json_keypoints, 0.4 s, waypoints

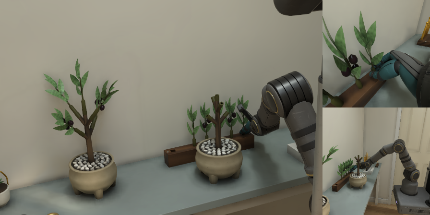R 606 -130 63, 74 26 -62, 33 -94 0, 5, tips 13 31 105, 18 47 105, 4 49 105. Base. Camera -599 711 728, 85 -38 -36, -44 -90 -7
{"arm": {"points": [517.7, -160.4, 137.4, 602.3, -117.7, 62.8, 610.7, -141.4, 62.8], "thumb": [12.7, 30.6, 104.6], "index": [17.8, 47.2, 105.3], "middle": [3.8, 49.5, 104.9]}, "base": [0.0, 0.0, 0.000]}

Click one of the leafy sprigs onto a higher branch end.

{"arm": {"points": [517.7, -159.8, 157.6, 603.0, -119.4, 82.8, 609.6, -138.3, 82.8], "thumb": [13.6, 35.6, 102.6], "index": [17.9, 42.5, 103.7], "middle": [3.6, 48.2, 103.9]}, "base": [0.2, 0.1, 0.000]}
